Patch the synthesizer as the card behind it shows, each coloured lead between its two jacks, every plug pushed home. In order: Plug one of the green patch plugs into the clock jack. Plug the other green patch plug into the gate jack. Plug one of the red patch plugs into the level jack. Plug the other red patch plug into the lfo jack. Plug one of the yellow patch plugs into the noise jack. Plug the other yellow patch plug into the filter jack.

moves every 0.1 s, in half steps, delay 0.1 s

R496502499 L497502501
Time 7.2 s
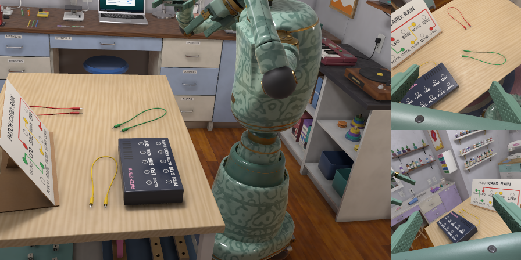C529 R486595652466507406407512534110e504642757 L511596579435573519553527581110e564609522

B500502501
B501509503
B503518505
B504527508
B505535511
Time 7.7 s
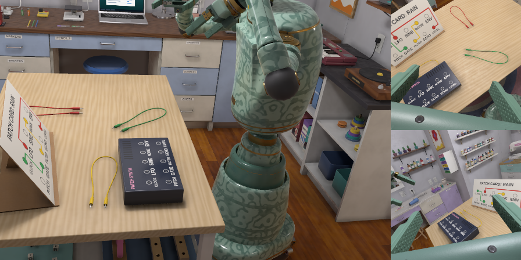C529 R486595646467507406407512533110e503641752 L512596574434573518552527581110e565609518

B506543513
R498502499 B507549514
B508554516
L495502497 B508558518
B508561519
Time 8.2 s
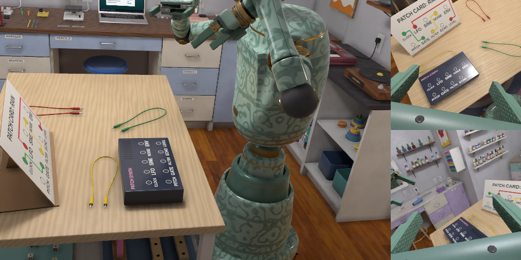C529 R487595612473507404405512528110e498642718 L517596541433573514547527584110e573609488

B508563519
B508562518
B508560518
B508557517
B508553516
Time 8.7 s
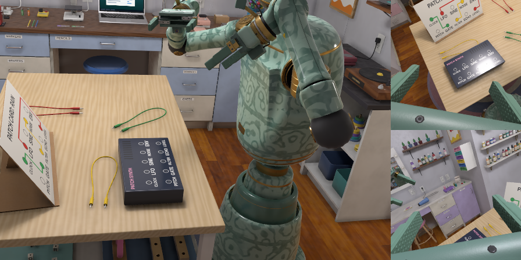C529 R491595573479507402403512522110e494642679 L525596504433573510541527587110e585609455

B507547514
B505540512
B504532510
B503523507
B502515504
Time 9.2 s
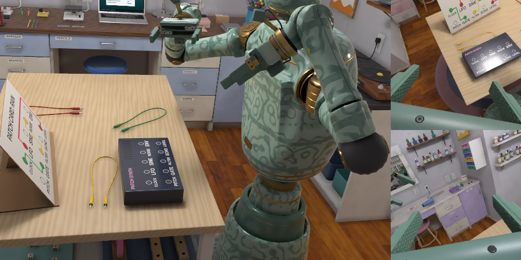C529 R495595549483507402402512518110e493642655 L532597482432573507538527589110e593609435

hold
hold
hold
hold
hold
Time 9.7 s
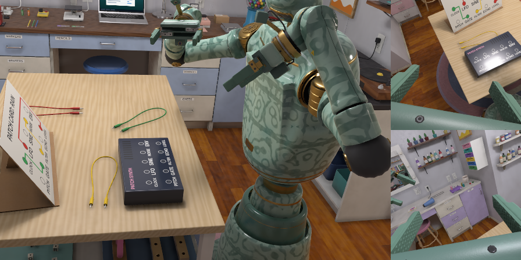C529 R495595548483507402402512517110e494642654 L532596481432573507538527589110e594609434

hold
hold
R495506504500500500460 L497504501
R489524512501496496460
R484542523501492491460
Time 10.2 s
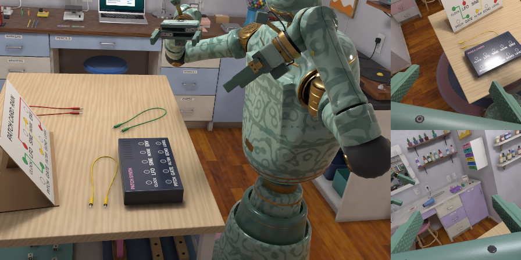C529 R495597548484507401402513517077e495643655 L532597480432573507538527589110e594609434

R479554531501484481460
R478560536499476473460
R477564537497470459481 L496500499
R477566540493470449500
R477566540491472443500
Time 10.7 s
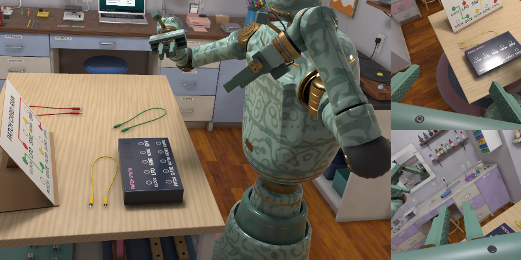C529 R490610557504507400407536499021e503650664 L532597480432573507538527589110e594609434

R477566540487476441500
R477564540487482438500
R479564539488490436500
R480562537489496434500
R480562537489500434500e577544519
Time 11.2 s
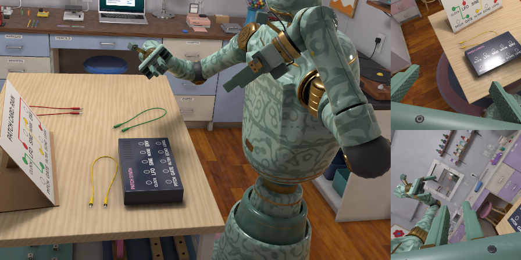C529 R486626568519488402441578479021e517663667 L532597480432573507538527589110e594609434

R478560536489506434500
R477560533489512434500
R479558531492516437500
R479556531494518438500
R477554533497520437500
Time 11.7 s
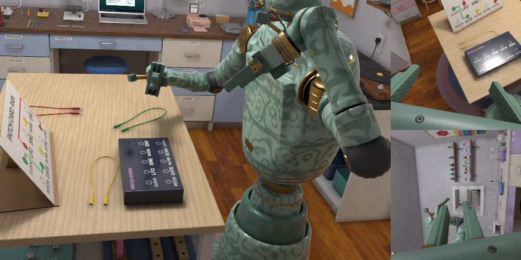C529 R481640577498473404491596473021e534673669 L532597480432573507538527589110e594609434

R477554533498524438500
R477554530502526441500
R477554530505528440500
R475554529505528440500
R475552529506528441500
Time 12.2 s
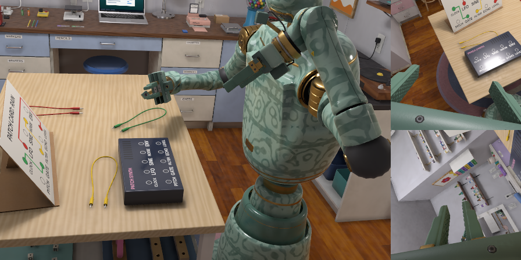C529 R475654586461486409540586469021e549667682 L532597480432573507538527589110e594609434

R474552528509528441500
R473552525511530442500
R471550521512530443500
R471550521514528444500
R470546523513526449500
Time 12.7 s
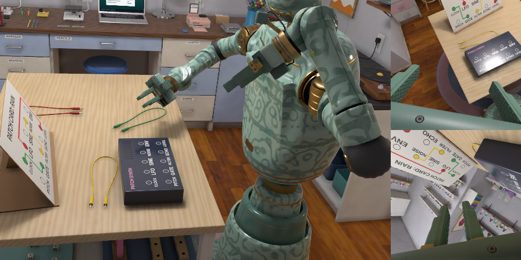C529 R470667593441520422570560462021e534639696 L532597480432573507538527589110e594609434

R474544524513522453500
R477540523512518457500
R480538523513518460500
R481538521513518460500
R481540521512516457500
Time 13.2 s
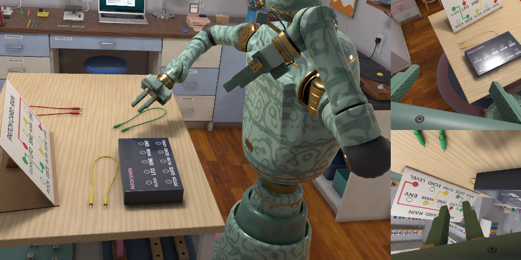C529 R465677600441550437581536454021e527630695 L532597480432573507538527589110e594609434

R480544523513516453500
R479546524512518450500
R479548527511516452500
R479548527510514456500
R483542522508510467500
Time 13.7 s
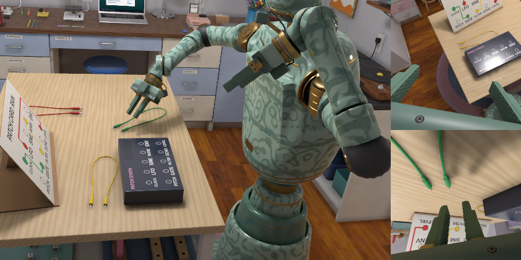C529 R461688607460577450583507445021e520632691 L532597480432573507538527589110e594609434

R486534517506508477500
R490520510503504488500
hold
hold
hold
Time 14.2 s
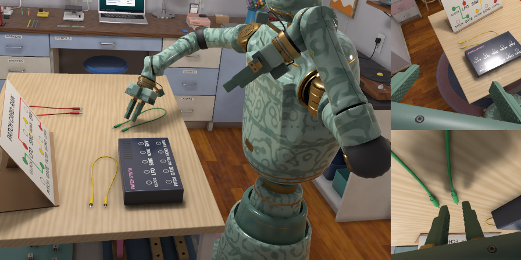C529 R459692609467582453582500442021e518633689 L532597480432573507538527589110e594609434

hold
R494504501
R492506502
hold
R493506500
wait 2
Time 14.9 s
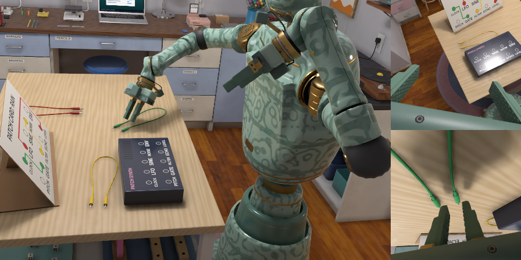C529 R459693609467582453582500442021e518634689 L532597480432573507538527589110e594609434

hold
R497506501
R498510499500502500500
R498514499
R498514499500502500500
R497514501500502500500
R497514498500502500500
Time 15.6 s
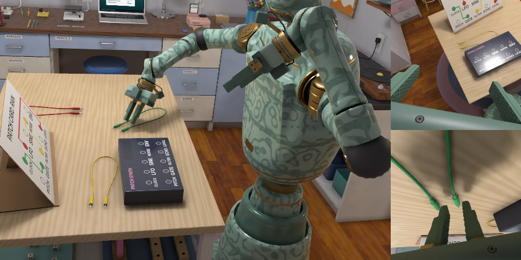C529 R459694609466582454581500441021e518634689 L532597480432573507538527589110e594609434

R497514498
R495514497
R495514497
R493514495
R492512494
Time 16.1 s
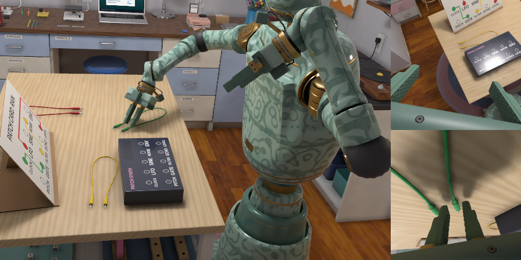C529 R459697608466582454580500441021e518636688 L532597480432573507538527589110e594609434

R490510493
R491510492
R491510492
R492510494
R490510493
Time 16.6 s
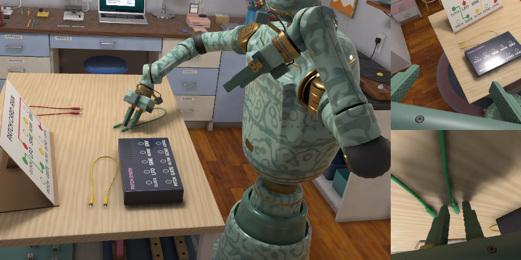C529 R458699606466582454580500441021e516638686 L532597480432573507538527589110e594609434

R490510493
R490510493
R490510493
R491512492
R497504501 L496504499
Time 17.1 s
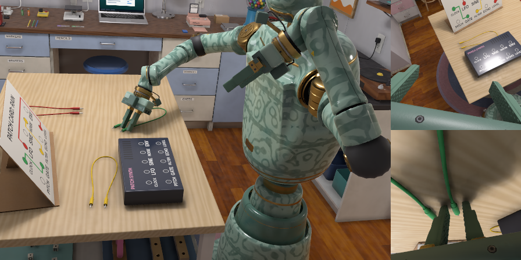C529 R457700605466582454580500441021e515640684 L532596481432573507538527589110e594609434

hold
hold
hold
hold
hold
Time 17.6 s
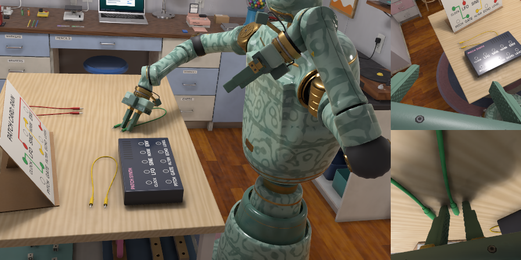C529 R457700605466582454580500441021e515640685 L532597480432573507538527589110e594609434

R496504499500502500479
hold
hold
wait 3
R498480499501502496500
R500456493500508490500
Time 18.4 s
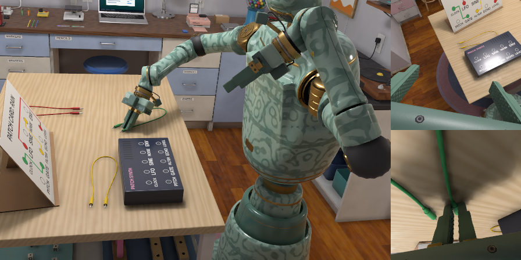C529 R457700605465582454580500440009e516640685 L532597480432573507538527589110e594609434

R509440470497518479500
R518440445495528468500 L497502498
R525444428494534459500
R528450420494538455500
R529458415495540453500
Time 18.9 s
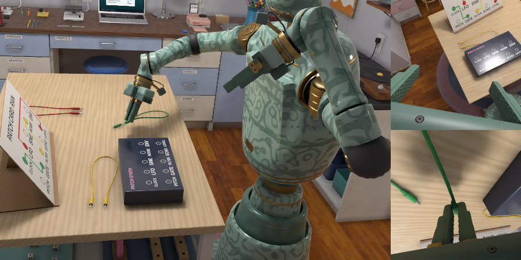C529 R462685593477588457562479425009e506638676 L532597480432573507538527589110e594609434

R529464411494540452500
R528472410494540452500
R528478410494542452500
R528482410494542455500
R527486407494540455500
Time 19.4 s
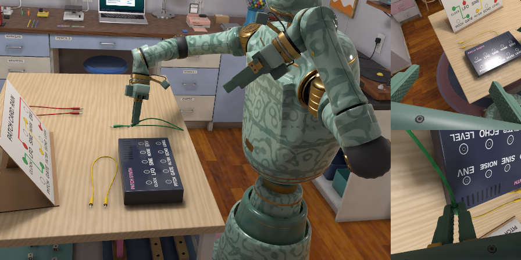C529 R470676570500590457518458411009e493637657 L532597480432573507538527589110e594609434

R526490409493540454500
R523492409493540454500
R522492411493542454500
R521492408493542454500
R520492410493540454500
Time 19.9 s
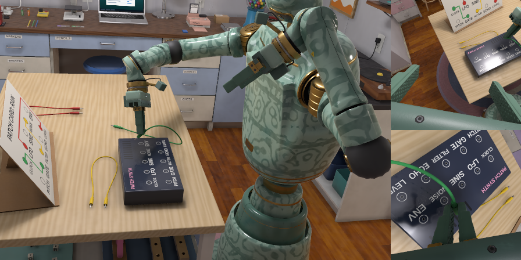C529 R476673549518585450472456415009e489637643 L532597480432573507538527589110e594609434

R519494411494540455500
R518494413494540455500
R516496412493542454500
R516498412493542454500
R514502415493540457500
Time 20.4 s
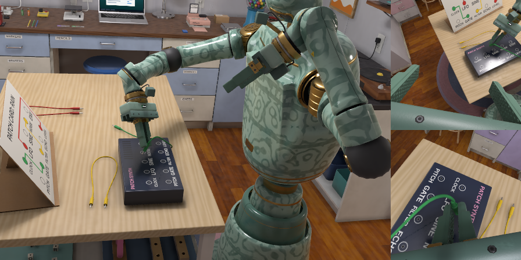C529 R483670524531570436425476438009e488641625 L532597480432573507538527589110e594609434

R513516424495536461500
R508530438495530468500
R503538463496522478500
R496538485497514486500
R494528498
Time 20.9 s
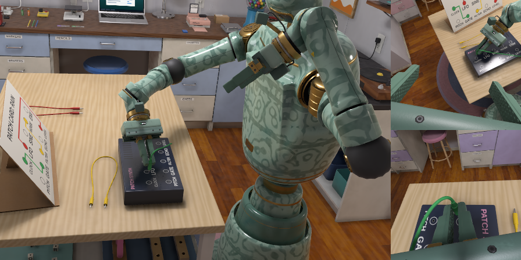C529 R486674510532559425409498460009e491646617 L532597480432573507538527589110e594609434

hold
hold
hold
R494516501502502501500
R495526504
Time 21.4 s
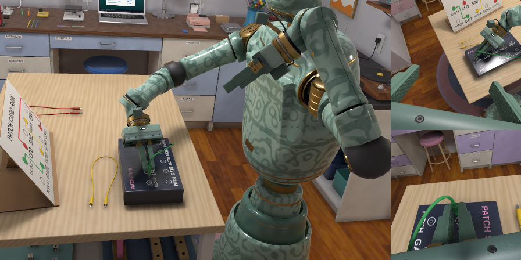C529 R486678510531557424407500462009e493649618 L532597480432573507538527589110e594609434

R495526504502500501500
R493518500
R494516498
R495516497
R495514497
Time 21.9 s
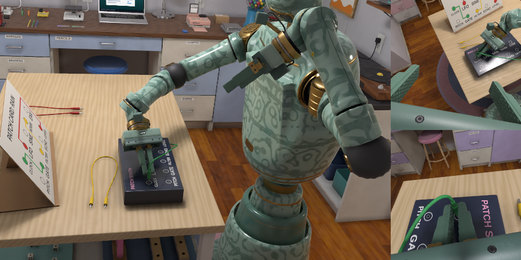C529 R486682510530558425407500463009e493650618 L532597480432573507538527589110e594609434

R494514498
R494512498
hold
hold
R494514498
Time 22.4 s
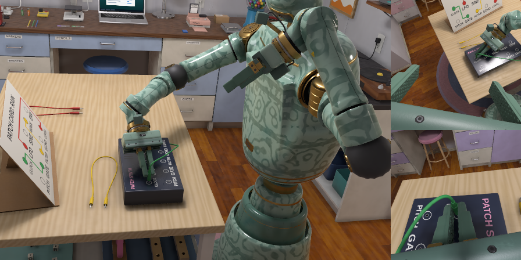C529 R486683510531558424407500463009e494651618 L532597480432573507538527589110e594609434

R494522498
R494528498
R494532498
R494534498
R493528500
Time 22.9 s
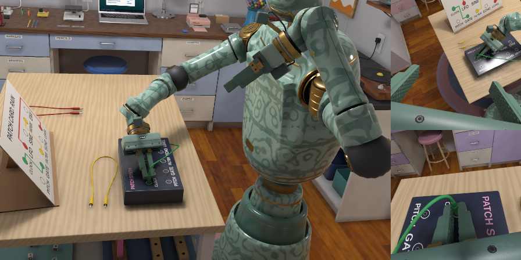C529 R486685510531557424407500463009e495653617 L532597481432573507538527589110e594609434

R493530500
hold
hold
R494518498
R494508498
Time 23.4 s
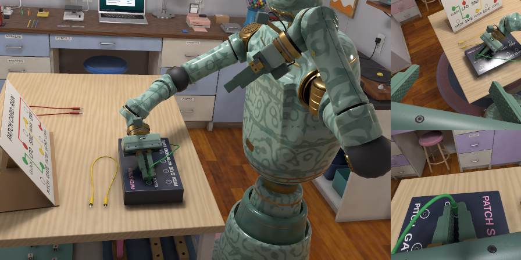C529 R486685510531556423407500463009e495653618 L533597480432573507538527589110e594609434

R494504498
R494502498
R494500498
hold
hold
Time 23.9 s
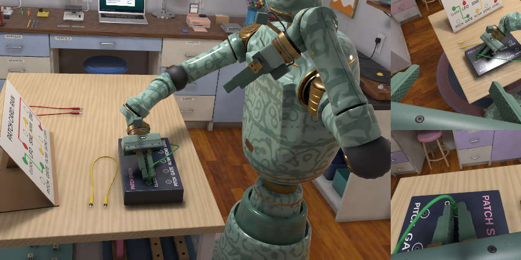C529 R486685510530558425407500463009e494652617 L532597480432573507538527589110e594609434

R496504499
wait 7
R496504499500500500512
hold
R493502500
hold
hold
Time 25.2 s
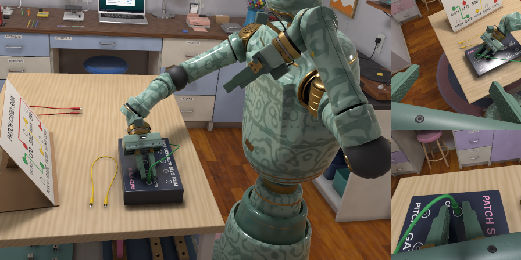C529 R486685511530558425407500463021e494652618 L532597480432573507538527589110e594609434

hold
R494500501
R488484514503498502500
R482468534510492507500
R473456564519484518500
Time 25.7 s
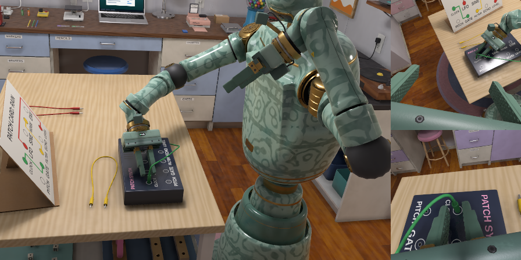C529 R485682513530560426408499462021e494651619 L532597480432573507538527589110e594609434

R468458590528478526500
R467468608538476533500
R470484618544474535500
R473500622546474536500
R474510623547474537500
